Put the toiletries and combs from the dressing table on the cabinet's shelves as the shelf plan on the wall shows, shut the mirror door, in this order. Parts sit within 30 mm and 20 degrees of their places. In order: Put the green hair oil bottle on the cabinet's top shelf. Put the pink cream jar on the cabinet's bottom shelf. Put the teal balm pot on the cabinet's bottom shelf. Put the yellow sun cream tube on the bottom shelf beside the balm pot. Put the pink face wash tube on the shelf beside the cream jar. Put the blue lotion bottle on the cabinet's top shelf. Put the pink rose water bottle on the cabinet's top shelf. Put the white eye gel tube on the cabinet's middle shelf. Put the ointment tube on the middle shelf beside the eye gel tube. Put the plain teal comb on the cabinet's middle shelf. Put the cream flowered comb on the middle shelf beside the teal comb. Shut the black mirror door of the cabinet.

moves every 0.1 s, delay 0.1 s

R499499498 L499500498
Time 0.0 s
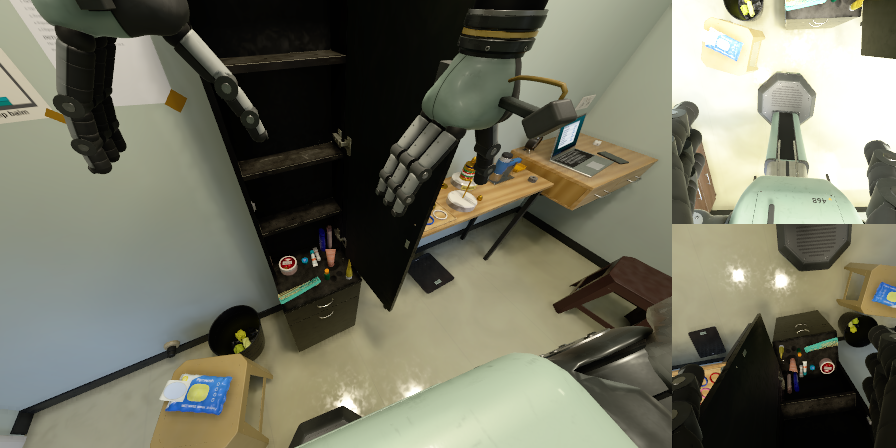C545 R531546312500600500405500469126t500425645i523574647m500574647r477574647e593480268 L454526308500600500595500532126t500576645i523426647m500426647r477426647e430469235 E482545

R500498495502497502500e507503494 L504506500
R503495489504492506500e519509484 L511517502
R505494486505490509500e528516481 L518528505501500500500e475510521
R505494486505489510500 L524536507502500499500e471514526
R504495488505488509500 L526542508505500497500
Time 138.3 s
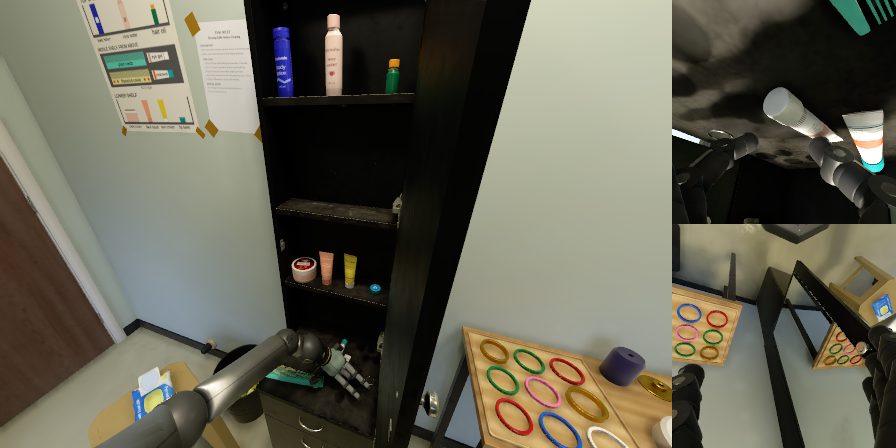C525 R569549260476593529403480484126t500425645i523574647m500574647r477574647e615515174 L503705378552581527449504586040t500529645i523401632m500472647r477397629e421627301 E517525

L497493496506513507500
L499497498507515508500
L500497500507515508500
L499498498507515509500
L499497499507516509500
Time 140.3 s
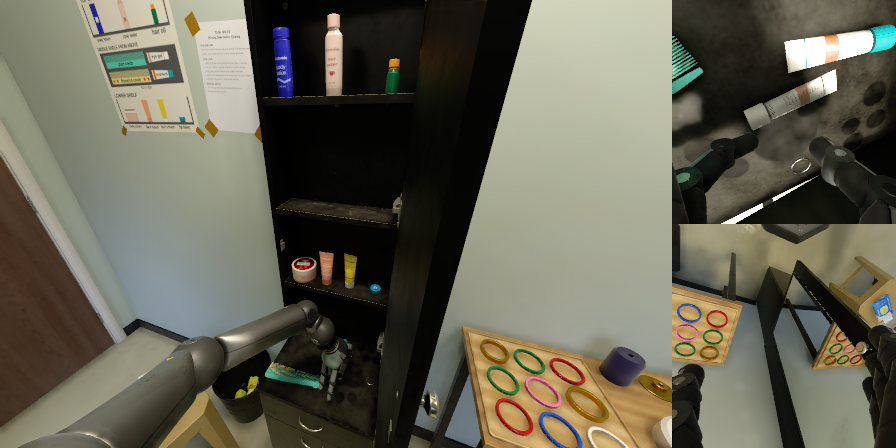C525 R569549260476593529403480484126t500425645i523574647m500574647r477574647e616515174 L500700375529595514565470570040t500530645i523401632m500472647r477397629e427609319 E517525

L499498499503517506500
L500498499503518506500
L499499498502518506500
L499498499502518505500
L499498498502518505500
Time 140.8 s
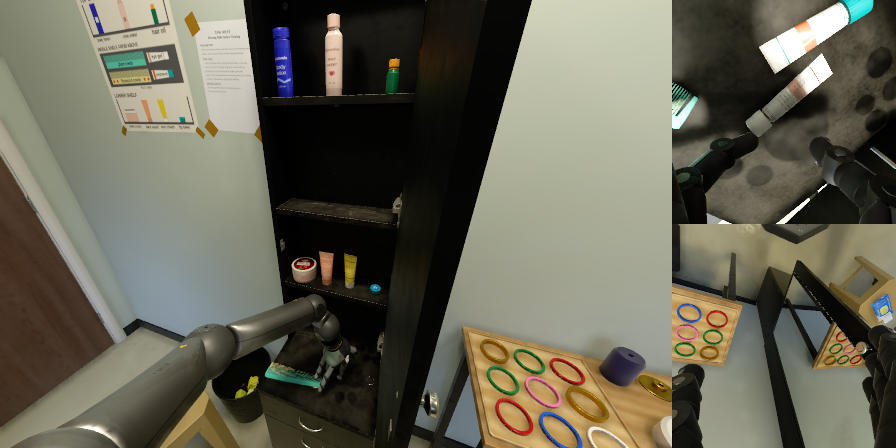C525 R569549260476593529403480484126t500425645i523574647m500574647r477574647e615515174 L500699375522597510587476542040t500530645i523401632m500472647r477397629e432604322 E517525

L499498499501518505500
L499498499501518505500
L499498498501518505500
L499498498501517505500
L499498499501518504500
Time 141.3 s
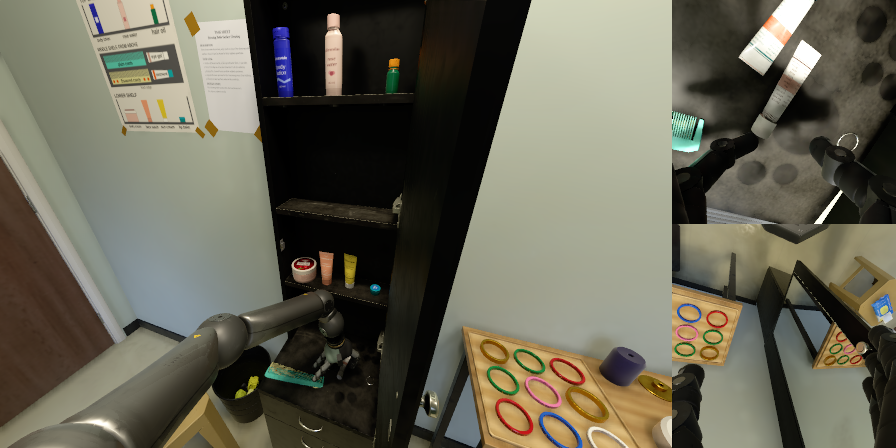C525 R569549260476593529403480484126t500425645i523574647m500574647r477574647e615515174 L500699374515599506598484510040t500530645i523401632m500472647r477397629e438600325 E517525

L499498499500518504500
L499498498500518504500
L499498497500518504500
L497497496500518504500
L495494493499516504500
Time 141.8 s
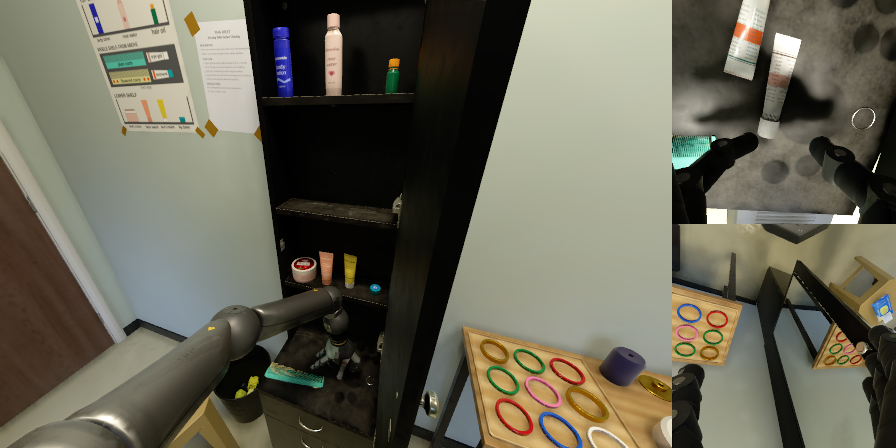C525 R569549260476593529403480484126t500425645i523574647m500574647r477574647e615515174 L499698374509600502597492476040t500530645i523401632m500472647r477397629e444596326 E517525

L490488487500509502500e485498502
L485484481
L488489486500500500500
hold
L500499499
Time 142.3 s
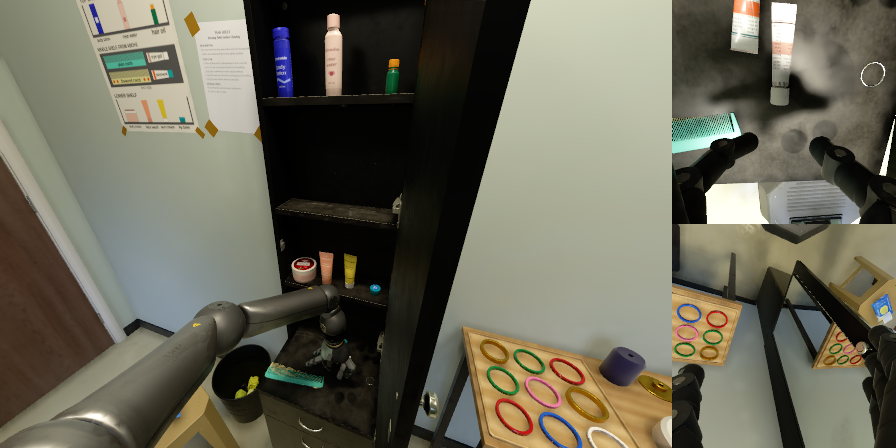C525 R569549260476593529403480484126t500425645i523574647m500574647r477574647e616515174 L495693368506600501592495462040t500530645i523401632m500472647r477397629e436595327 E517525

hold
L500500500t500499500m500502500
L502508506500499500500t500497500m500505499r500501501
L504517512500498500500t500488497i500499499m500518495r500504503
L504521513t500498500i500496497m500501500r500501500
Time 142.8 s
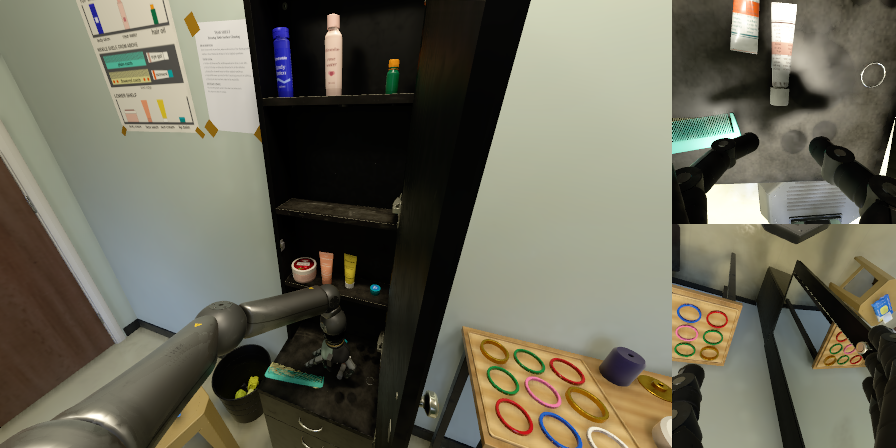C525 R569549260476593529403480484126t500425645i523574647m500574647r477574647e616515174 L495695369505600500593495462038t500529645i523401632m500473647r477397629e438595327 E517525

L503519511i500497498r500499499
L502517509i500496496
L501513506
L500507503i500497497
Li500498498
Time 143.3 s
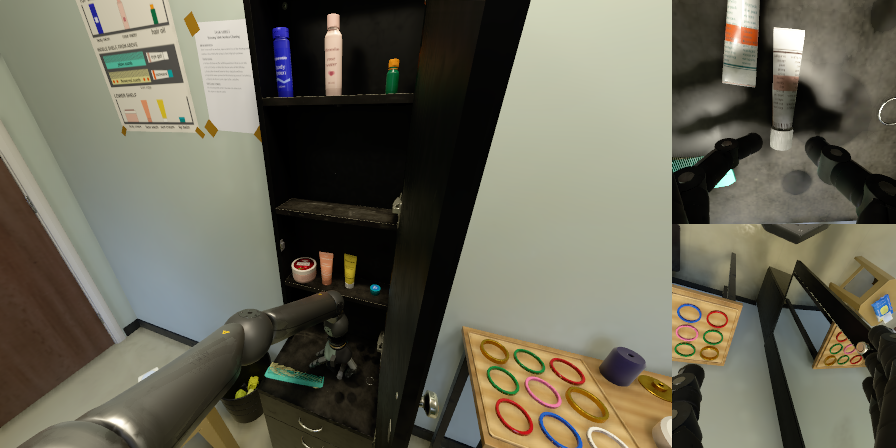C525 R569549260476593529403480484126t500425645i523574647m500574647r477574647e615515174 L497705374505600500593495463034t500526645i523400632m500475646r477397629e451598325 E517525

hold
hold
L499500499
L499502499i500497498
L499504499
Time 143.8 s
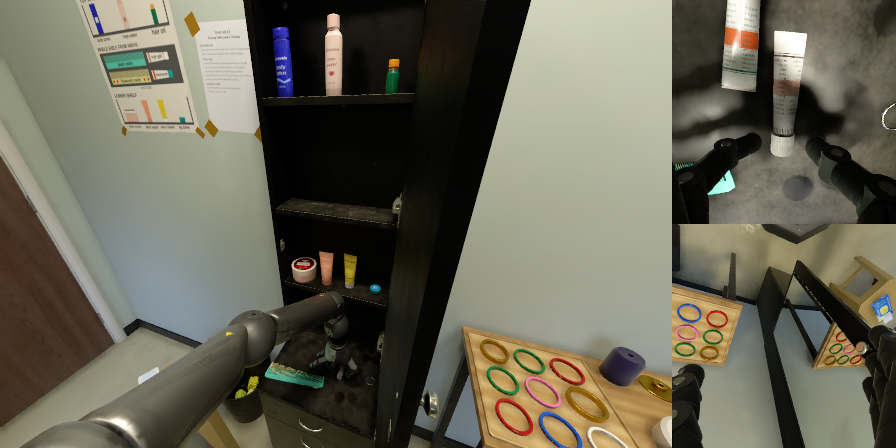C525 R569549260476593529403480484126t500425645i523574647m500574647r477574647e615515174 L497705375505600500593495464034t500527645i523402633m500474646r477397629e452598324 E517525

L499505499i500496496
L499505499
L499504499
L500504499
L499499499
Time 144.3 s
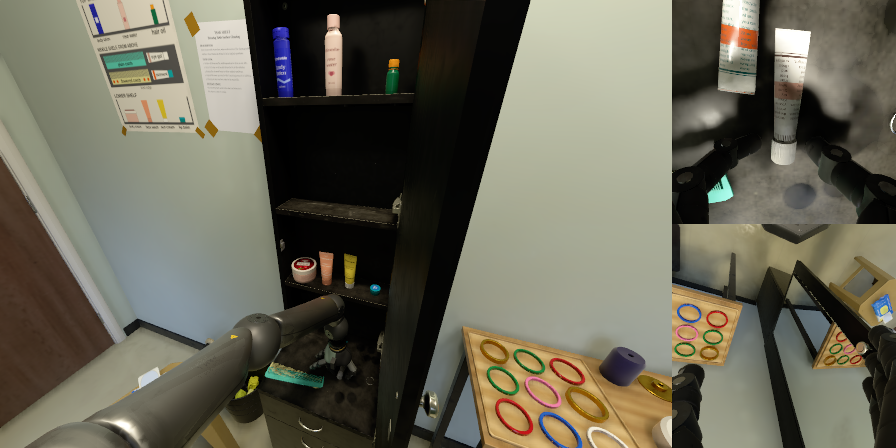C525 R569549260476593529403480484126t500425645i523574647m500574647r477574647e615515174 L497708375505600500593495464034t500527645i523398629m500475646r477397629e455600324 E517525

L500498499
hold
hold
hold
hold
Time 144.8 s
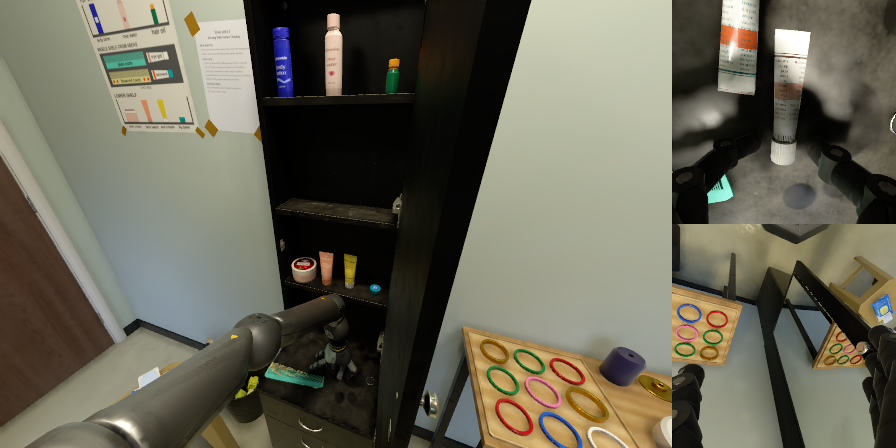C525 R569549260476593529403480484126t500425645i523574647m500574647r477574647e615515174 L497708375505600500593495464035t500527645i523398629m500474646r477397629e455600323 E517525

Lt500497500m500503500
Lt500494500m500506500
Lt500491500m500509500
Lt500489500m500511500
Lt500498499i500500501m500504499r500501501
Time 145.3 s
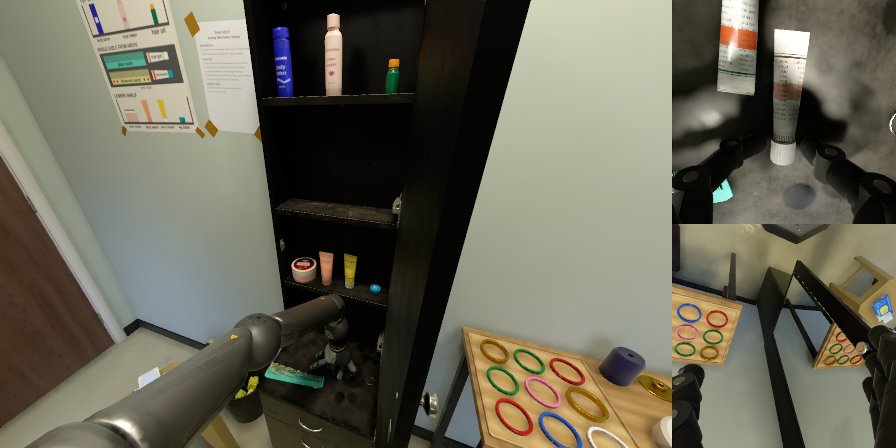C525 R569549260476593529403480484126t500425645i523574647m500574647r477574647e615515174 L497708375505600500593495463023t500521645i523398629m500480646r477397629e455600323 E517525

Lt500494498i500503503m500508497r500505504
Lt500492497i500506505m500512495r500506505
Li500506505r500506505
Li500506505m500510497r500506505
Li500506505r500506505
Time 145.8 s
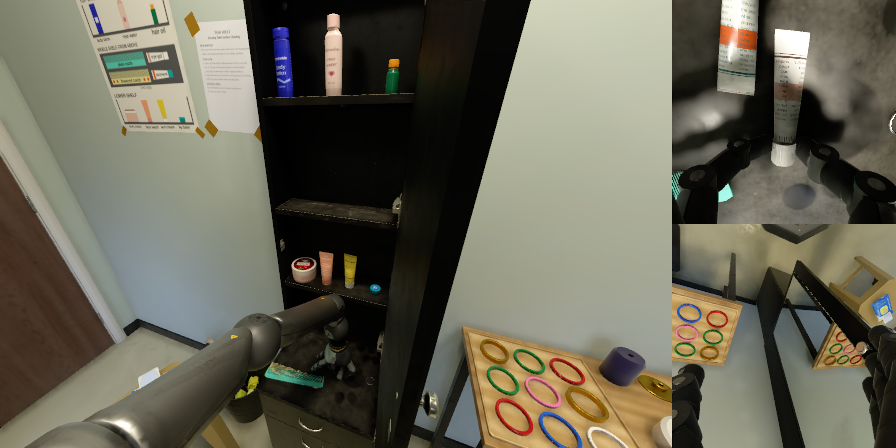C525 R569549260476593529403480484126t500425645i523574647m500574647r477574647e615515174 L497708375505600500593495463014t500517644i523403633m500485645r477403634e455600323 E517525

Li500507505r500507505
Li500507505r500507504
Li500507504m500511496r500506504
L499495499i500506504r500507504
L499486499i500505503r500507504
